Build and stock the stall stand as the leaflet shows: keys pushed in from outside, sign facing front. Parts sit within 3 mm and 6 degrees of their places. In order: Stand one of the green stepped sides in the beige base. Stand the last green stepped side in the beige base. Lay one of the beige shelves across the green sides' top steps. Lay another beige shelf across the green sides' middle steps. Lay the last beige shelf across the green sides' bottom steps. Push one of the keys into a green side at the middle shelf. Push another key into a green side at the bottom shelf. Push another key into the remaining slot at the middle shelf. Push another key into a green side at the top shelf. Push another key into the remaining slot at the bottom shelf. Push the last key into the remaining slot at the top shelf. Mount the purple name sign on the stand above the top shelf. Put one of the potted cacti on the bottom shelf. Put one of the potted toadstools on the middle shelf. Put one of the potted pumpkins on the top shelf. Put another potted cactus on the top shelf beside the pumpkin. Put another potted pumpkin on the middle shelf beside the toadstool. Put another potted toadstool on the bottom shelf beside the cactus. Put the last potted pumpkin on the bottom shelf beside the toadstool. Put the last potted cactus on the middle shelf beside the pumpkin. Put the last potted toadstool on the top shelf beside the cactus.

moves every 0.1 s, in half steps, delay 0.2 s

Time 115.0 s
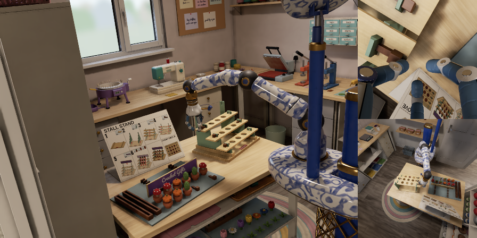C520 R509674682508599509434512426029t500478646i520511646m480511646e575602640

R513502518
R510504516
R508504512
hold
hold
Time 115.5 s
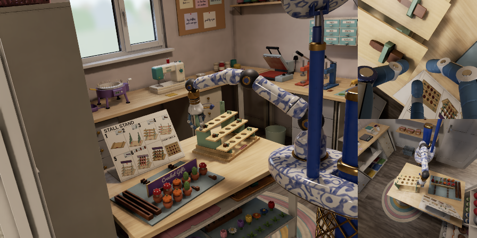C520 R512674686508599509434512426029t500478646i520511646m480511646e577601642

hold
R485492483500494500500
R469486459500486500500
R458504428500470500500
R456528405498454499500t500502500i498499500m502499500
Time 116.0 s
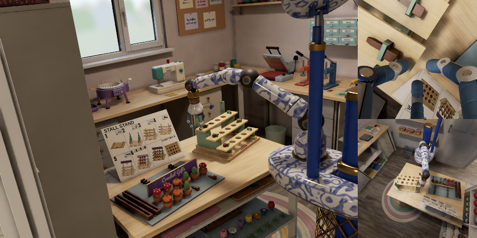C520 R510673684507599509436512424029t500478646i520511646m480511646e577601641

R460540390498446499500t500503499i497498499m504498499
R465542387500446500500t500501500i499499500m502499500
R472544385503448503500t500502499i498499499m503499499
R479542383502450504500t500505498i494497497m506497497
R489538380502450504500t500500501i500500501m499501501
